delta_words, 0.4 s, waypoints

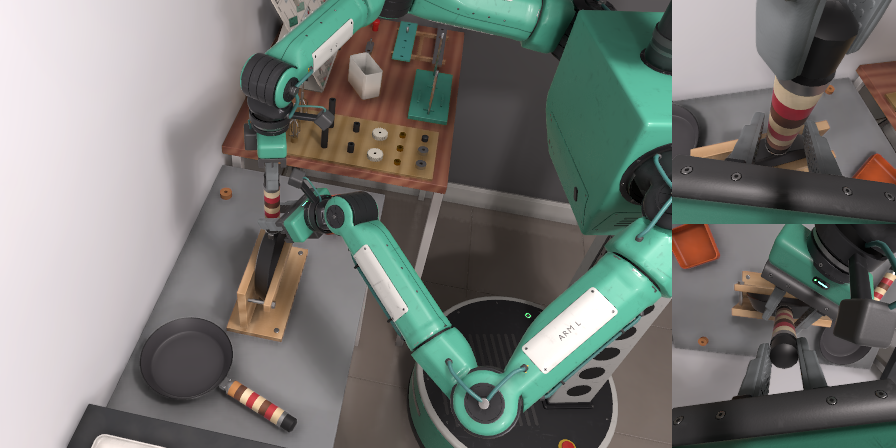R -68 791 819, 0 100 0, 11 0 -99, 27. L -67 898 820, -68 57 46, 56 -1 83, 42. Base. Camera 1145, 5 74 67, 100 -6 0

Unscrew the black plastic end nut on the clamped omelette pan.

R left 1 up 1 ccw 26 open 15 L right 0 B500500500
